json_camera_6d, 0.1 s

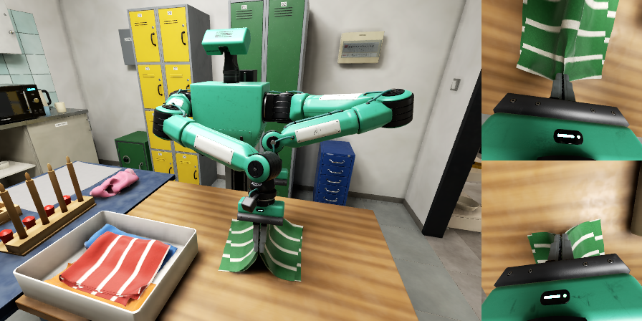R 47 220 583, -4 99 17, -97 -7 22, 3. L 92 144 761, -4 98 18, -97 -8 21, 2. Base. Camera 516, 0 -93 -38
{"right": {"position": [0.047, 0.220, 0.583], "rotation": [-0.225, 0.154, -0.962, -0.974, -0.072, 0.216], "gripper": 0.003}, "left": {"position": [0.092, 0.144, 0.761], "rotation": [-0.223, 0.165, -0.961, -0.974, -0.083, 0.212], "gripper": 0.002}, "base": [0.000, 0.000, 0.000]}

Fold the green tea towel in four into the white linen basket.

{"right": {"position": [0.047, 0.218, 0.582], "rotation": [-0.227, 0.154, -0.962, -0.973, -0.072, 0.218], "gripper": 0.000}, "left": {"position": [0.092, 0.142, 0.760], "rotation": [-0.224, 0.165, -0.961, -0.974, -0.083, 0.212], "gripper": 0.000}, "base": [0.000, 0.000, 0.000]}
